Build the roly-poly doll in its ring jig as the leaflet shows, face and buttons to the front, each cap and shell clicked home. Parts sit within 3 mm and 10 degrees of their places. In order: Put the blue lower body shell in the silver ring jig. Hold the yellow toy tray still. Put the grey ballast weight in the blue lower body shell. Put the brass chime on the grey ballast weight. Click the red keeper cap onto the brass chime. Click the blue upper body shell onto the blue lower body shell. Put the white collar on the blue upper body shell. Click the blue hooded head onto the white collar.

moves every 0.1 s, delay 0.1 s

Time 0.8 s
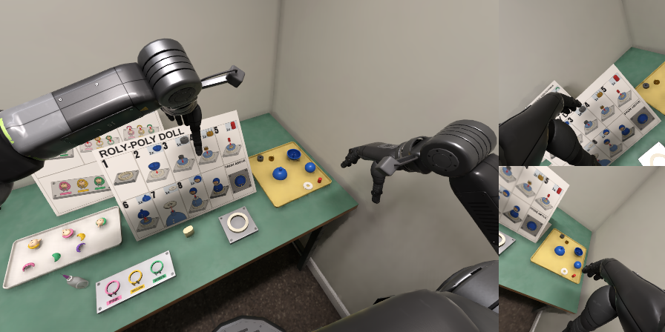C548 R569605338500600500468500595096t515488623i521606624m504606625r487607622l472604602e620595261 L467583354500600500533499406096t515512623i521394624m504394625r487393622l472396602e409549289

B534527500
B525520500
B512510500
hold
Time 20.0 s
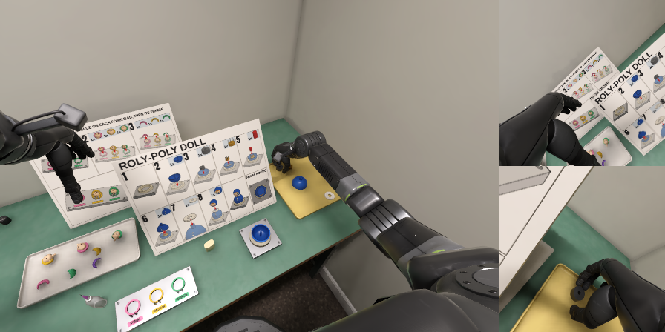C547 R530659398500600500454500589034t515522625i524571626m507571625r490540566l478540559e575607307 L418580320500600500533500405096t515512623i521394624m504394625r487393622l472396602e370550244

R503499494
hold
hold
hold
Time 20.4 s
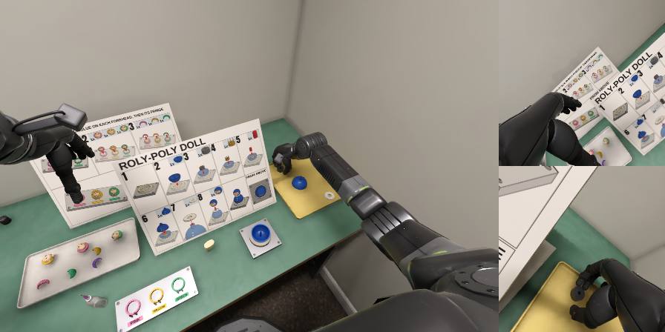C547 R531659397500600500454500589034t515522625i524571626m507571625r490540566l478540559e576607306 L418580320500600500533500405096t515512623i521394624m504394625r487393622l472396602e370550244

hold
R499499501
R499499503
R499501503
R499502503
R500504501501500500500
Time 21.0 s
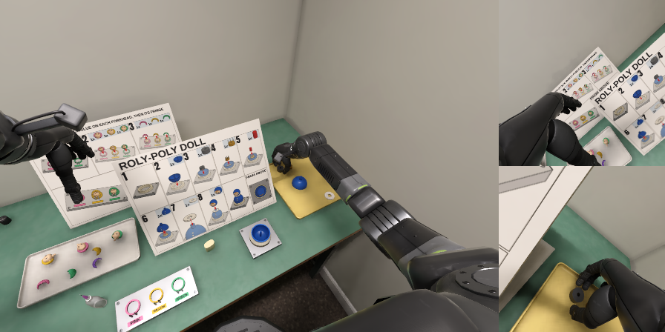C547 R530660398500600500454500589034t515522625i524571626m507571625r490540566l478540559e575607307 L418580320500600500533500405096t515512623i521394624m504394625r487393622l472396602e370550244

R500504500
R501505499
R500499499
hold
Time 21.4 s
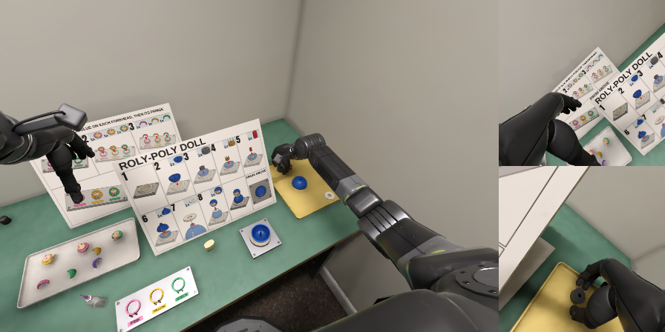C547 R530661399500600500454500589034t515522624i524571626m507571625r490540566l478540559e575607307 L418580320500600500533500405096t515512623i521394624m504394625r487393622l472396602e370550245

hold
hold
R501499499
hold
hold
